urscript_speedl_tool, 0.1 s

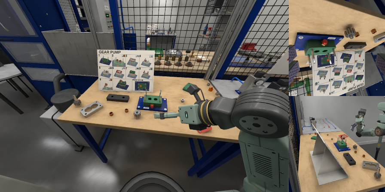R 98 303 258, -46 68 56, -88 -27 -39, 120. Base. Camera 1296, 0 63 78, 100 0 0

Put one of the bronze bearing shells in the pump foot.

speedl(in_tool([0.001, 0.000, 0.000, 0.00, 0.00, 0.00]), a=5)
rq_move(85)
set_base([0.000, 0.000, 0.00])
